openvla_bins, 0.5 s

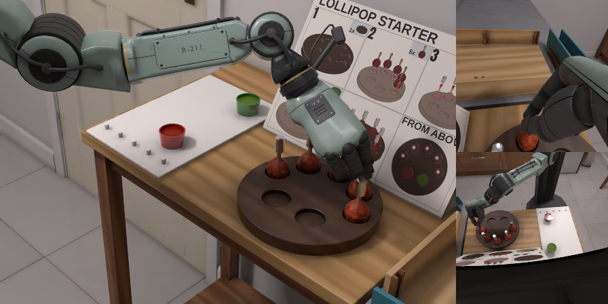R 219 27 1124, 43 66 61, 30 54 -79, 0, tips 20 50 148, 22 64 150, 8 53 80, -14 50 71. Camera 1602, 2 -83 -56

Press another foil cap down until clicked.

138 108 162 129 119 122 0 128 128 128 128 128 128 128 128 128 128 128 128
